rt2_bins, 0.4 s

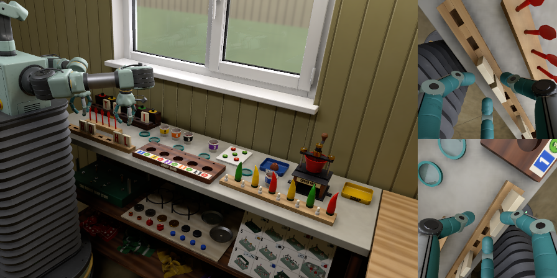R 428 -247 137, 0 1 -100, -100 -7 0, 42, tips 0 -29 146, 25 15 146, -25 15 147. L 368 15 133, 1 0 -100, 100 8 1, 43, tips 0 30 147, 25 -14 146, -25 -15 147. Base. Camera -696 -1445 809, 77 48 -42, 56 -83 7

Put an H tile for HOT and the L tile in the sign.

0 107 110 105 128 128 128 179 128 128 128 128 128 128 128 128 128 128 127 116 128 128 128 178 128 128 128 128 128 128 128 128 128 128 128 128
